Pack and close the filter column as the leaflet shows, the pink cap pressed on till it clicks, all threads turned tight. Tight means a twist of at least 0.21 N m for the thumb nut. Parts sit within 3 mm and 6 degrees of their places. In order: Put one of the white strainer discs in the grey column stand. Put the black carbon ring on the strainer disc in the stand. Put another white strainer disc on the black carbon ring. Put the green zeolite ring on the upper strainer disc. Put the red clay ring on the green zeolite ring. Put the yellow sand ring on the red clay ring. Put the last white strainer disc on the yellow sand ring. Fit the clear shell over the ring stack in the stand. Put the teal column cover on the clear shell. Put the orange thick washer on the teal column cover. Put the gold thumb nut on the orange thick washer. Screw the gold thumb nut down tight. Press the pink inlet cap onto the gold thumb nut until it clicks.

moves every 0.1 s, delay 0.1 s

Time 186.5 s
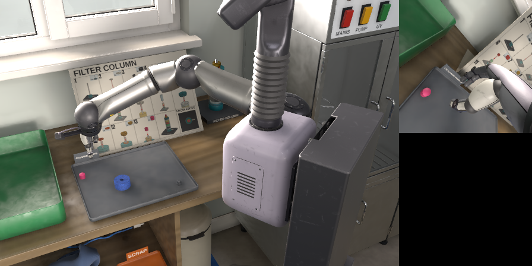C532 R411680516501600500466500594038t512514605i520565605m505565605r492534555e490613506

R489510488
R496504495
hold
hold
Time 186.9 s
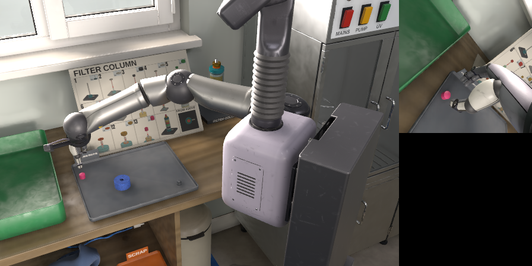C532 R408683513500600500465500594038t512514605i520565605m505565605r492534555e488616502

hold
hold
R501501500
R501501501
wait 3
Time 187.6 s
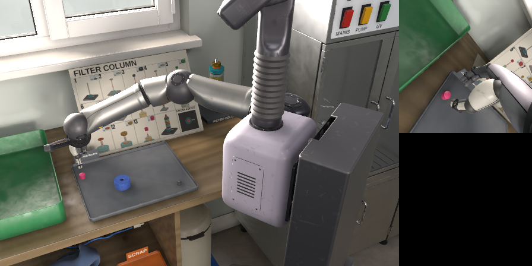C532 R408683513500600500465500594038t512514605i520565605m505565605r492534555e488616503

R500503500t500501500m500499500
R500510500t500504500i500499500
R501519499t501512498i500495500m500495499r500500499
R501527499t500504500i500499500m500498500r500500501
R501531499t500498500i500499500r500500501
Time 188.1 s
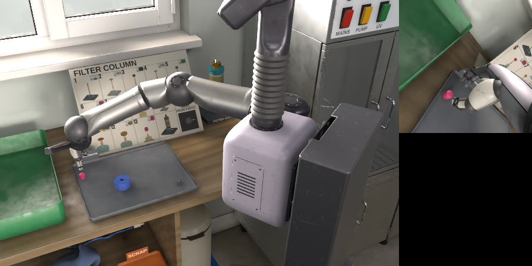C532 R408689513500600500465500594029t513521604i520562605m505562605r492534555e488619502

R500528499
R500522499
R500513499
hold
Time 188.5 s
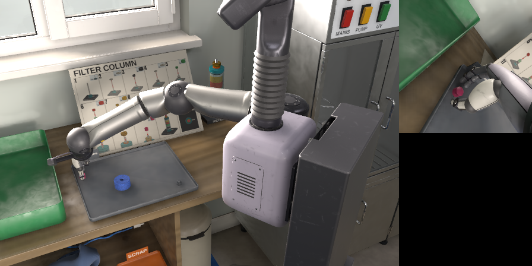C532 R408695513500600500465500594033t512516604i520562605m505562605r492534556e487624501

hold
hold
R500501500t500504500i500496500m500496500
Rt500505500i500495500m500495500
Rm500495500
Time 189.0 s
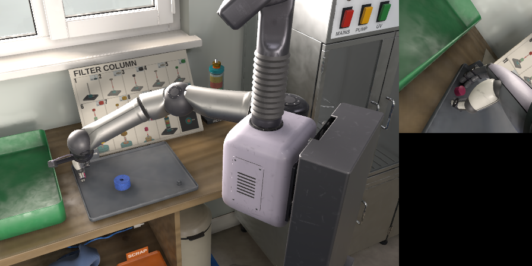C532 R408696513500600500465500594028t513519604i520559605m505559605r492534556e487625500

Rt500504500i500495500m500495500
Rt500504500i500495500m500495500
Rt500504500i500495500m500495500
Rt500504500i500495500m500495500
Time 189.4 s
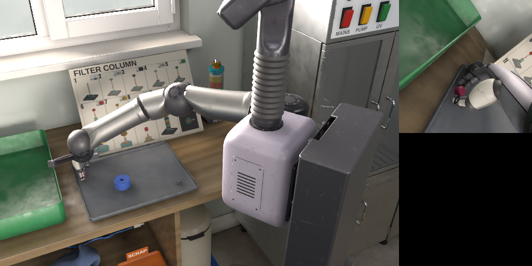C532 R408696513500600500465500594017t513523604i520554605m505553605r492534556e487625500

Rt500504500i500495500m500495500
Rt499500500i500495500m500499500
Rt500499500i500495500
Rt500506498i499498499m500497498r500500499
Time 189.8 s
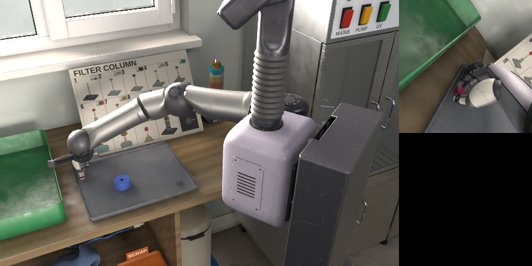C532 R408696513500600500465500594014t512523605i520549606m505551606r492534556e487625500

Rt502516496i499496498m499492497r500500498
Rt502519494i499495497m499491496r500500497
Ri499493498
R501499500i498492497r500500498
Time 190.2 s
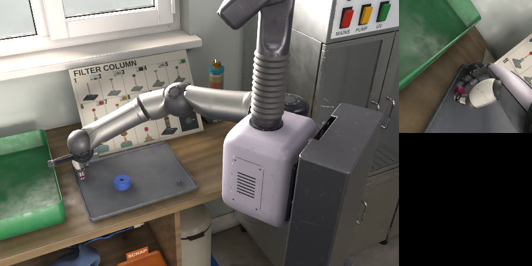C532 R408696513500600500465500594010t513527604i520549605m505550605r492534554e487625500

R503492502m500491496r500500498
R506482506r500500498
R516472516t501516494m500490496r500500498
R526466527r500500498
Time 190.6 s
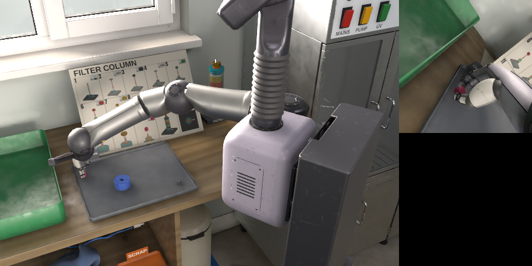C532 R410691515500600500465500594010t513527604i520549605m505550605r492534551e489620504

R536464537r500500498
R542464544t501518494i499492497r500500498
R546466547t501520493i498491497m500489495r500501498
R547468548t502521492i498490496m500488494
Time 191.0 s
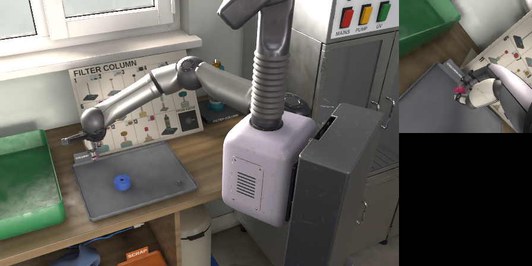C532 R420681526499600500465499594010t513527604i520549605m505550606r492534549e500607518

R548471549
R548472549r500501499
R549473550t501521492
R549473550
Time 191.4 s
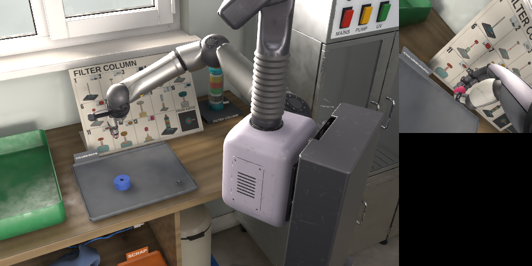C532 R436671541499600500465500594010t513527604i520548605m505550606r492535547e518598530

R549474550e558491525
R549475550e558497522
R549476550
R549476550
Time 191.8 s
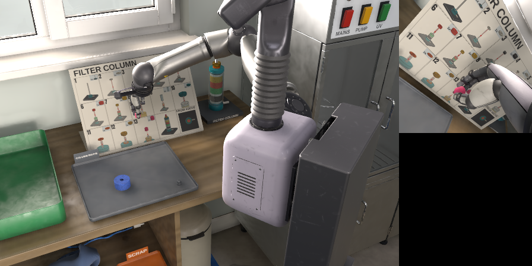C532 R453662557499600500465500594010t513527604i520548605m505550606r492536547e537596537

R549476550
R549477551
R549477551
R549478551
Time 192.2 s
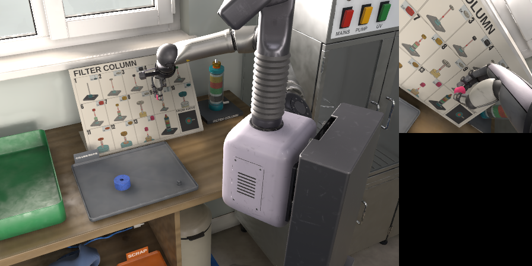C532 R469654574499600500465500594010t513527604i520548605m505550606r492536547e554598539

R549478551
R549479551
R549479551
R549480551
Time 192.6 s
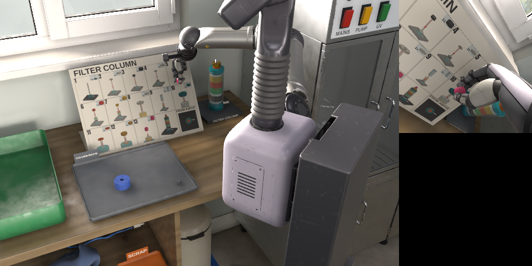C532 R488646592499600500465500594010t513527604i520548605m505550606r492536547e566602539

R550480551
R550481552
R550483552
R548485550
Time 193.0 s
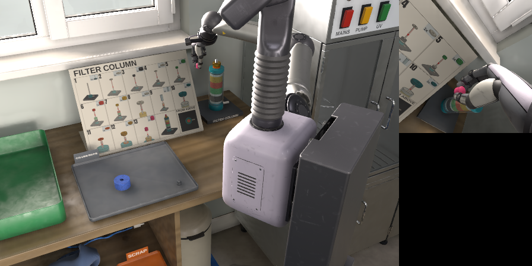C532 R503640606499600500465500594010t512527604i520548605m505550606r492536547e571605539

R541490543
R532495533
R520499520
hold
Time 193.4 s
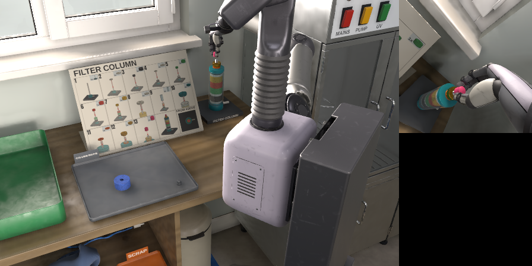C532 R516637620499600500465500594010t512527604i520548605m505550606r492536547e570605539

R503500503
R500500500
hold
hold
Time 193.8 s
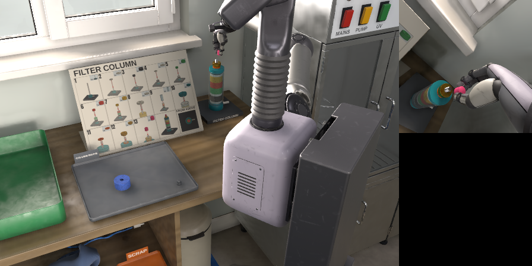C532 R518637621500600500465500594010t512527604i520548605m505550606r492536547e570605539

Rt502521492i498491497m499487493r500501500
hold
R499500498
hold
hold
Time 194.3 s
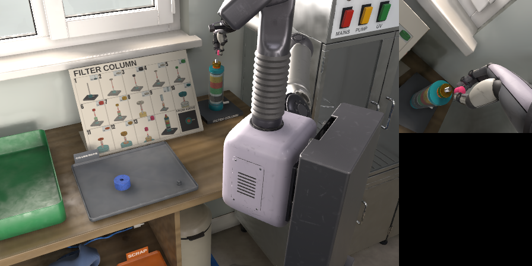C532 R518637621500600500465500594010t513527604i520548605m505550605r492537547e570605539

hold
R494504498
R490508498
R490512498
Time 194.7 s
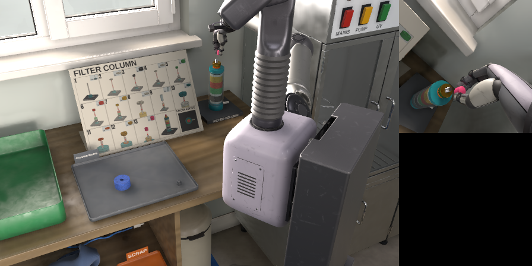C532 R517637621500600500465500594009t513527604i520548605m505550605r492537547e569605540

R493513498
R497513499
R499512499
R499511499
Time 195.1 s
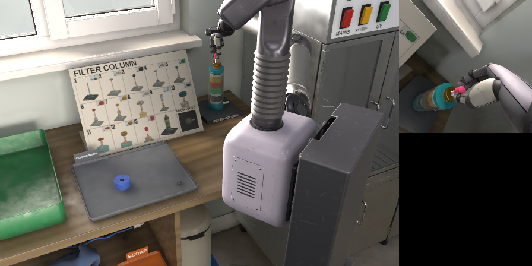C532 R515641621500600500465500594009t513527604i520548605m505550605r492537547e569606540

R500510499
R499509499
R500508498
hold
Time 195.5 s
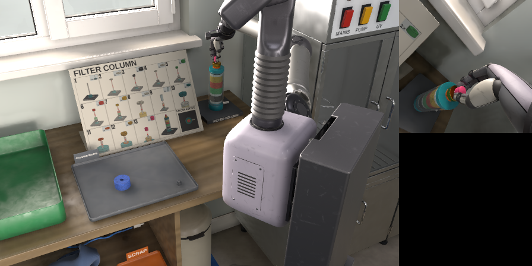C532 R515643621500600500465499594009t513527604i520548605m505550605r492537547e569607540

hold
hold
Rt501515494i499493497m499489495
R500504499t500505498i500498499m500496498
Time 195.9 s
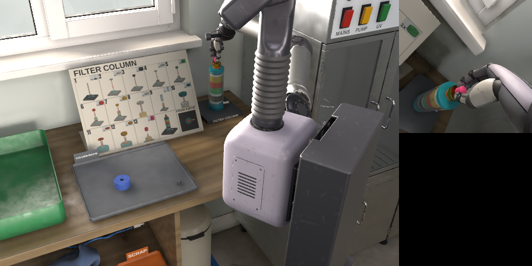C532 R515644621499600501465499594009t512528604i520548605m505550605r492537547e569607540

Rt500499500i500501500m500501500
R500502499t500498500i500503500m501502500
Rt500497500i500503500m500503500
R499498498t500496500i500504500m500504500
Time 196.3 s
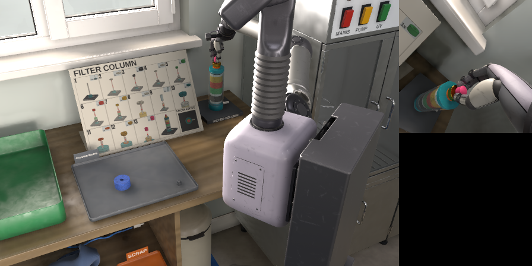C532 R515644621500600500465500594013t512525604i520550605m505552605r492537547e569607540

R499488497t501489500i499514500m500512500r500498504
R498475494t501487500i500516500m500515500r500497505
R496462484m500511500r500498506
R493456471r500499505
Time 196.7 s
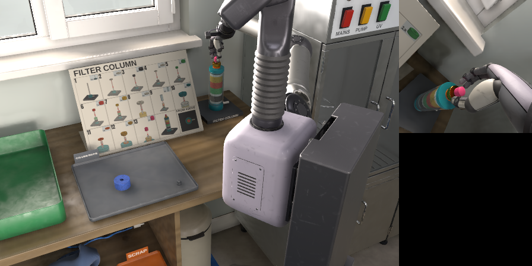C532 R515640620500600500465500594038t513514604i520564605m505565605r492534551e569605539

R489458455
R487466444
R485477437e519508497
R484486436e515513499
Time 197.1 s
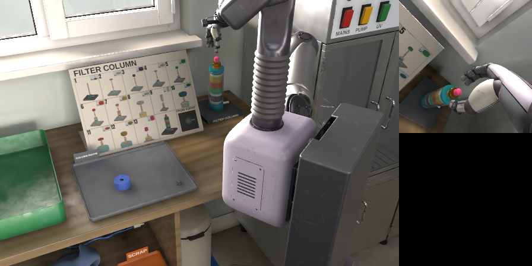C532 R511627607500600500465500594044t513511604i520568605m505568605r492534555e575605537

R486493444
R489497455
R494499472
R497500485
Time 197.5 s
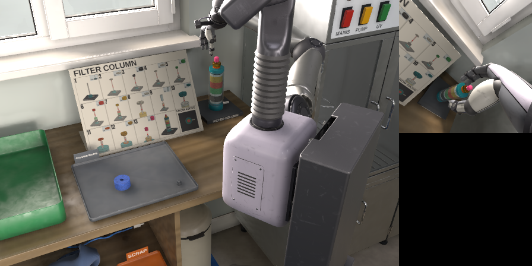C532 R506624590500600501465499594045t513511604i520568605m505568605r492534555e578608537

hold
R499501498
hold
hold
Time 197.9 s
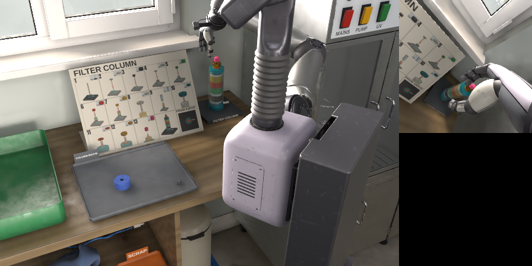C532 R506624587500600500465500594045t513511604i520568605m505568605r492534555e579608537

hold
hold
hold
hold
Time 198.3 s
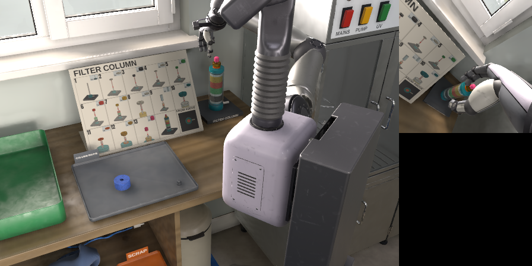C532 R505624587500600500465500594045t513511604i520568605m505568605r492534555e578608537

hold
hold
hold
hold
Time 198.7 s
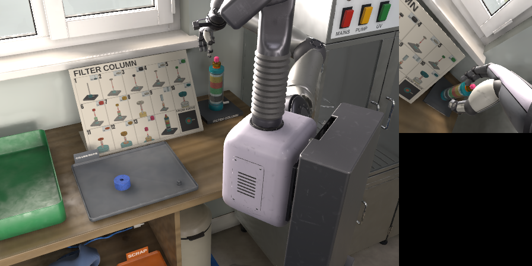C532 R505624587500600500465500594045t513511604i520568605m505568605r492534555e578608537

done
